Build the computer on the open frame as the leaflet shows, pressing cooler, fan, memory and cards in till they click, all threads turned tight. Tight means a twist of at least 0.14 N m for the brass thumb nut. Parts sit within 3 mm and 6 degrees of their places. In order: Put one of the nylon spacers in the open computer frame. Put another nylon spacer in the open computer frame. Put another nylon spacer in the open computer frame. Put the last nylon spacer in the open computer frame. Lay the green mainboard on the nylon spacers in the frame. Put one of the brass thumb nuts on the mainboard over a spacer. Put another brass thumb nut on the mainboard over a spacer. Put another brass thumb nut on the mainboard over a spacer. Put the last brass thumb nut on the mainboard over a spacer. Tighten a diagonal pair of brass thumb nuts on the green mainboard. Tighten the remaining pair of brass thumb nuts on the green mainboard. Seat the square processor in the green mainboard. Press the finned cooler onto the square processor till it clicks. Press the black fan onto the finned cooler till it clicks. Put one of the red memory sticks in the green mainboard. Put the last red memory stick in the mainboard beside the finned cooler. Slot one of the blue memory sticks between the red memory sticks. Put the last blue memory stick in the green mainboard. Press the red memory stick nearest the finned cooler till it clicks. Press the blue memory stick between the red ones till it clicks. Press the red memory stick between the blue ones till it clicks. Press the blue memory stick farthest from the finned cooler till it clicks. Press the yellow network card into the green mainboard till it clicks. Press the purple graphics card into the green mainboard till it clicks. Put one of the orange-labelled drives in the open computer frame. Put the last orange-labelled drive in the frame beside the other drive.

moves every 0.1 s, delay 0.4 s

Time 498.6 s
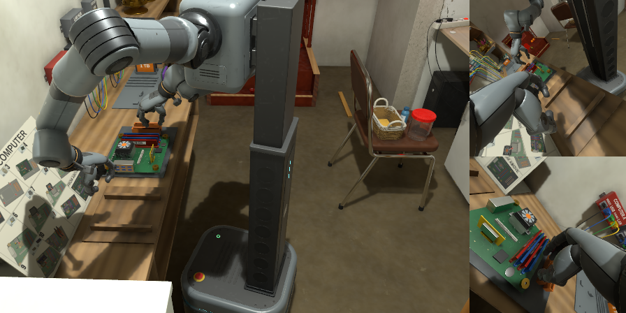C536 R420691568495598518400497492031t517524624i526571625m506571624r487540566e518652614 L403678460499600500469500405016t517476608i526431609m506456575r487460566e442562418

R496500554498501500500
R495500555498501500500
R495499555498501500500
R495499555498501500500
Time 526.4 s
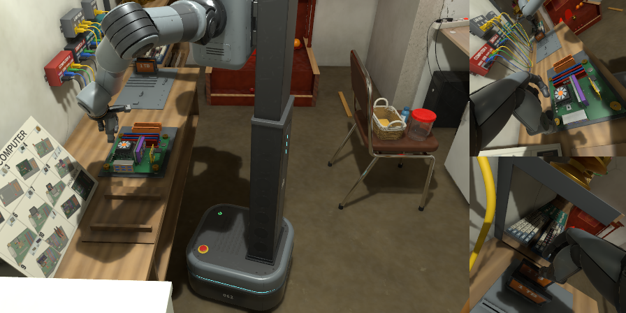C536 R381688731483598508497491600020t516529624i525565625m506565624r487540567e474640668 L395679522498600499522500402016t517476608i526431609m506456575r487460566e444569453

R500512499499500501500
R499518499
R500520500
R500517500
R500512500
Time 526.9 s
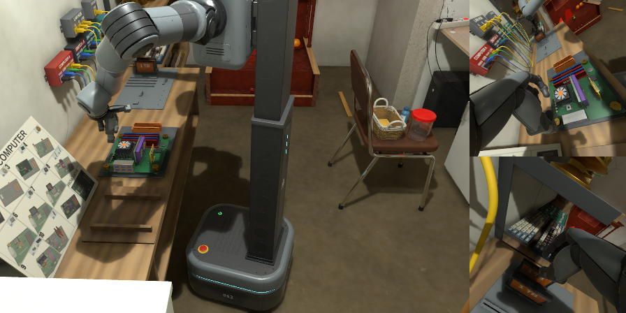C536 R381689731483598508497491600020t516529624i525565625m506565624r487540567e473640667 L395679522498600499522500402016t517476608i526431609m506456575r487460566e444569453

R500506500
hold
hold
Rt500504500i500497500m500498500
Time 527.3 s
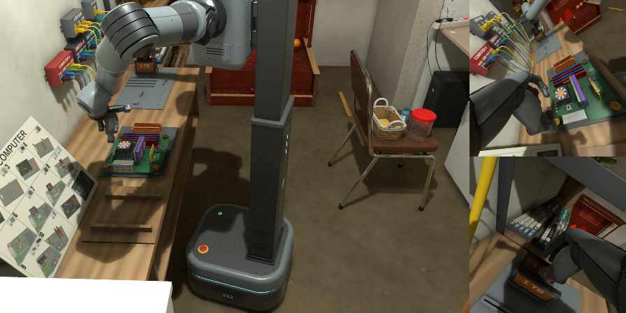C536 R380697731482598507497492600020t516529624i525565625m506565624r487540567e472640666 L395679522498600499522500402016t517476608i526431609m506456575r487460566e444569453

Rt500506500i500495500m500495500
Rt500506500
Rt500505500i500495500m500495500
Rt500505500i500495500m500495500
Rt500505500i499495500m500495500
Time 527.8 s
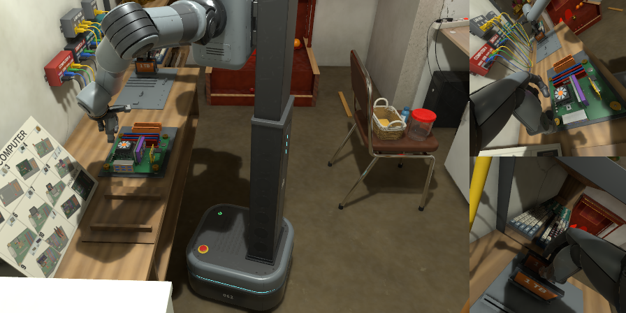C536 R380698731482598507497492600019t516529624i525565625m506565624r487540567e471640665 L395679522498600499522500402016t517476608i526431609m506456575r487460566e444569453

Rt500502500i500498500m500499500
Rt502513495i500494497m500495497r500500499
Rt503525489i499488495m500490494r500500497
Rt505532484i499484493m500486492
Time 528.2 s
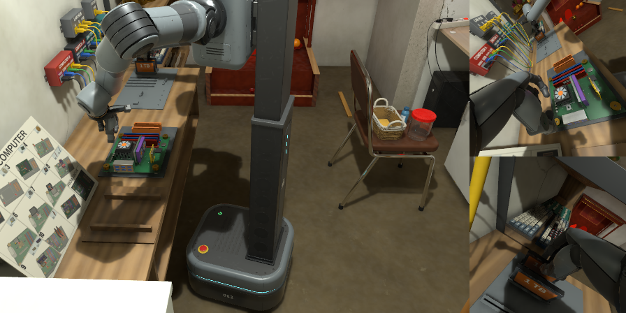C536 R380698731482598507497492600007t516535624i525559625m506559625r487540567e471640665 L395679522498600499522500402016t517476608i526431609m506456575r487460566e444569453

Rr500500497
Ri499483493m500486493r500500497
Rr500500497
Rr500500497
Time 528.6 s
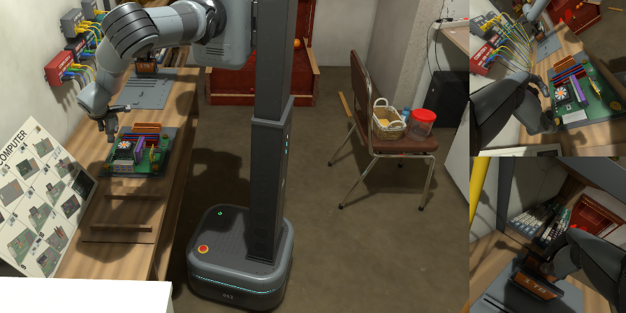C536 R380698731482598507497492600004t516537623i525558625m506557624r487540565e471640665 L395679522498600499522500402016t517476608i526431609m506456575r487460566e444569453

hold
Rt504530486r500501497
R500494499
R500487499
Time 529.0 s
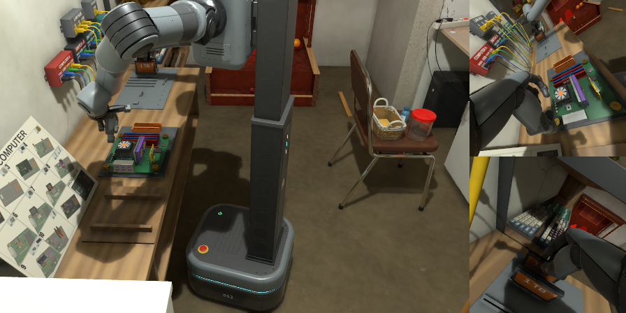C536 R380698731482598507497492600003t516538623i525558625m506557624r487540562e471640665 L395679522498600499522500402016t517476608i526431609m506456575r487460566e444569453

R501481500r500501499
R501479499
R501478498500498500500
R501478496500497500500
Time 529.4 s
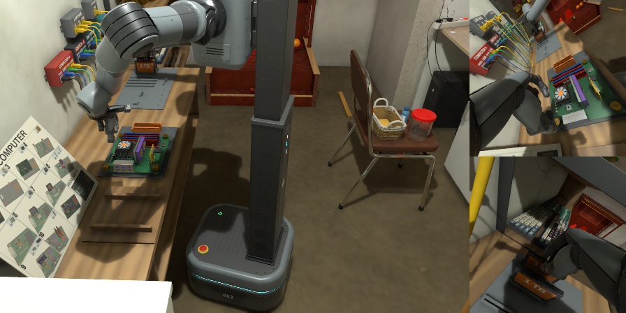C536 R380697731482598507497492600003t516538623i524558625m506557624r487541558e472640665 L395679522498600499522500402016t517476608i526431609m506456575r487460566e444569453

R502479492500495500500
R502480488500493500500
R504483482500489500500e520504506
R505486477500485500500
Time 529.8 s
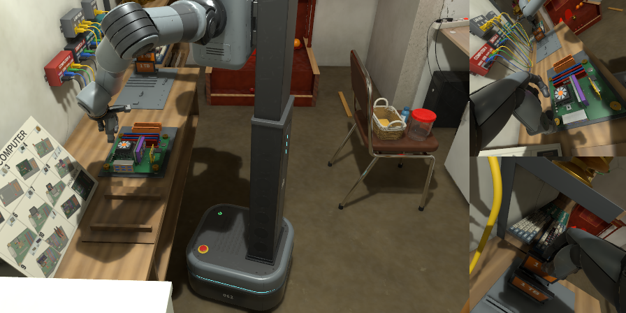C536 R381688730482598507496492600003t516538623i524558625m506557624r487542557e474640667 L395679522498600499522500402016t517476608i526431609m506456575r487460566e444569453

R506490473500482500500
R506494471499481500500
R506498471499481500500
R505500471500481500500
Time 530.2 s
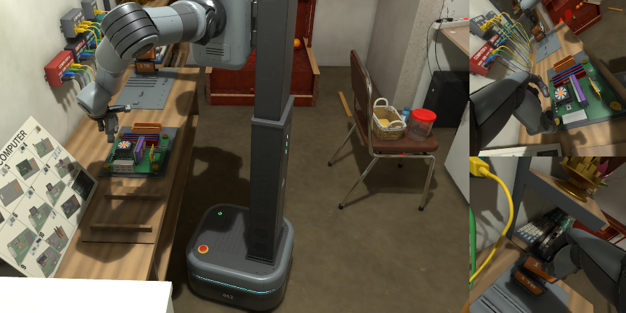C536 R382680724481598505483491598003t516538623i524558625m506557624r487542557e480642668 L395679522498600499522500403016t517476608i526431609m506456575r487460566e444569453

R506500471500481500500
R506500471499481500500
R506500471499481500500
R506499471500482500500e518494507
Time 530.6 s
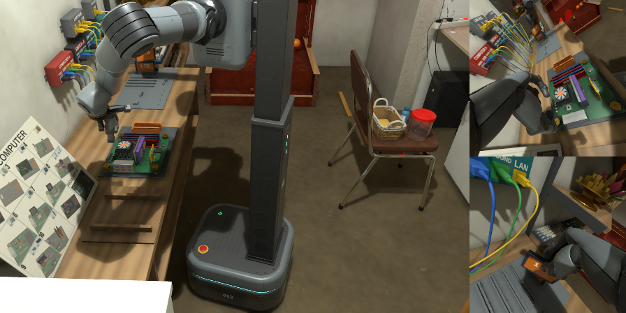C536 R384678711480598500456492589003t516538623i524558625m506557624r487542557e492644669 L395679522498600499522500402016t517476608i526431609m506456575r487460566e444569453

R506499471500481500500
R505500471499481500500
R505500471499481500500
R506500471500481500500
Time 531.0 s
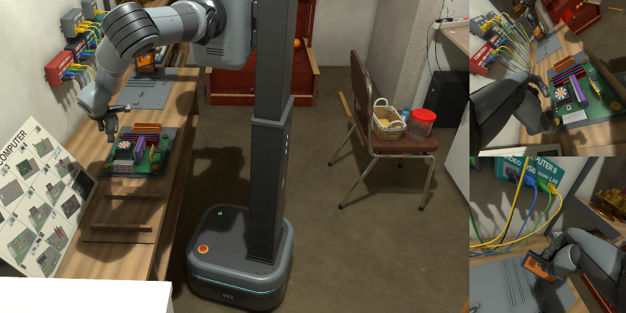C536 R387678699481598494433491573003t516538623i524558625m506557624r487542557e501644670 L395679522498600499522500402016t517476608i526431609m506456575r487460566e444569453

R506499471500481500500
R506499471499481500500t506530486m500485492r500501499
R505499471499481500500
R505500471500481500500
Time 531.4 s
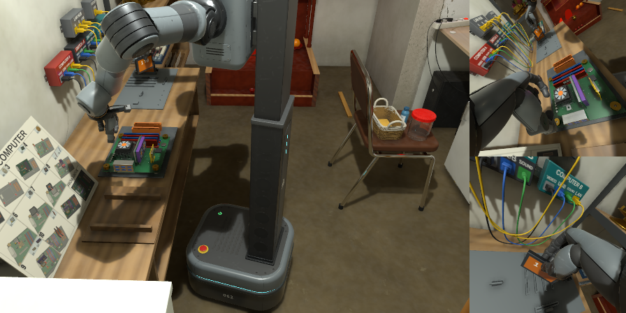C536 R389678685484598490415491552003t516538623i524558625m506557624r487542557e507641673 L395679522498600499522500402016t517476608i526431609m506456575r487460566e444569453

R505500471500481500500
R506500471499481500500
R505499472499482500500
R505499471500482500500
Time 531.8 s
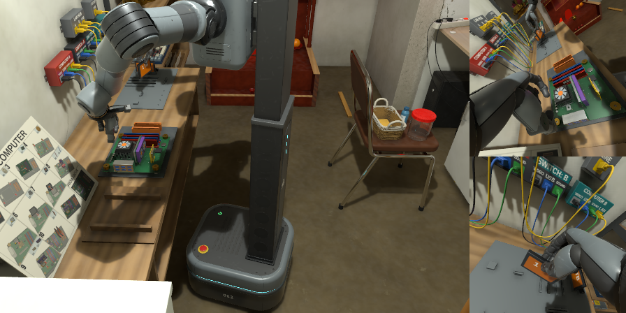C536 R392678673487598486404491525003t516538623i524558625m506557624r486543556e511637677 L395679522498600499522500402016t517476608i526431609m506456575r487460566e444569453

R505499471500481500500
R505499470500481500500
R505499471499481500500
R505499471499481500500
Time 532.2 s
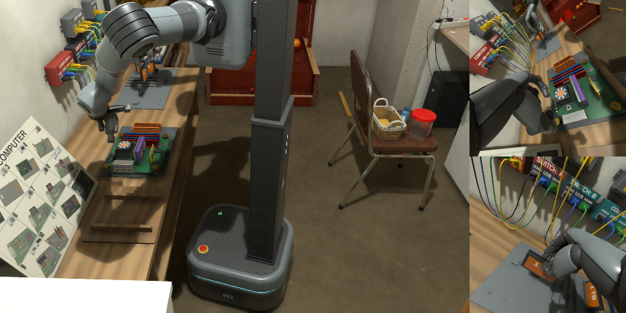C536 R394678660492598483400491498003t517538623i524558625m506557624r486543556e512633681 L395679522498600499522500402016t517476608i526431609m506456575r487460566e444569453

R505499471500481500500
R506500471500481500500
R505499471500481500500
R505499470499481500500
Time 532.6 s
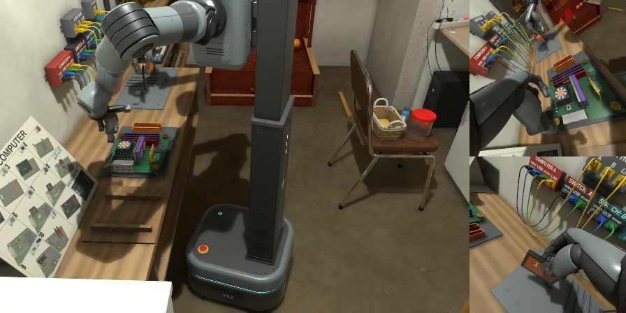C536 R396678647497598481405491470003t517538623i524558625m506557624r486543556e508629684 L395679522498600499522500402016t517476608i526431609m506456575r487460566e444569453

R505499470499481500500
R505500471500482500500
R505499471500482500500
R505499470500481500500
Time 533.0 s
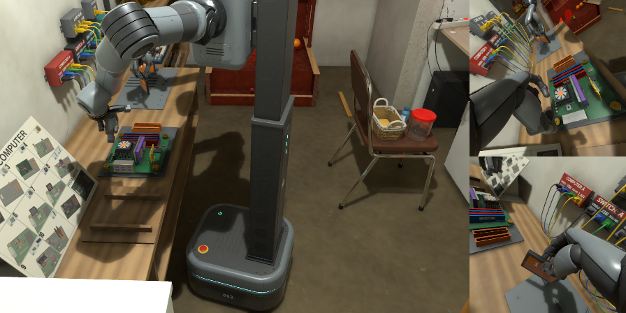C536 R399678634502598482418491444003t517538623i524558625m506557624r486543556e502627686 L395679522498600499522500402016t517476608i526431609m506456575r487460566e444569453

R505499470500481500500
R505499470500481500500
R505499470500481500500
R505499469500481500500
